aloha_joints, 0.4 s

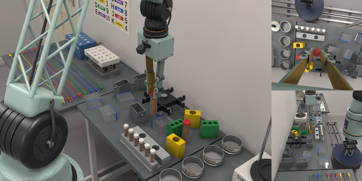R joints -21 27 128 -1 24 21, 571 204 238, 2 0 -100, 0 100 0, 31. Torso joints 155. Camera -90 -620 913, 48 69 -54, 82 -57 1
[-0.362, 0.468, 2.237, -0.009, 0.419, 0.371, 0.18, 0.155]

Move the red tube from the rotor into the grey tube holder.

[-0.376, 0.505, 2.374, 0.001, 0.263, 0.377, 0.12, 0.155]
